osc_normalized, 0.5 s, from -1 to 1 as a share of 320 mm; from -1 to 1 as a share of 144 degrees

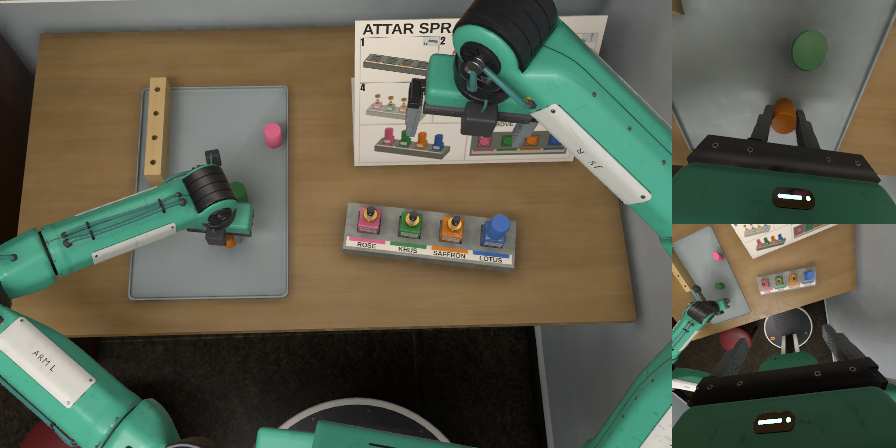R 490 -45 562, 0 1 -100, 0 -100 -1, 110. L 495 304 35, 0 1 -100, 2 -100 -1, 33. Base. Camera 101 60 1344, 32 3 -95, 11 -99 0

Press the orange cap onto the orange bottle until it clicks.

[0.000, 0.000, 0.000, 0.000, 0.000, 0.000, -1.00, 0.003, -0.029, 0.063, 0.000, 0.000, 0.000, 0.60, 0.000, 0.000, 0.000]
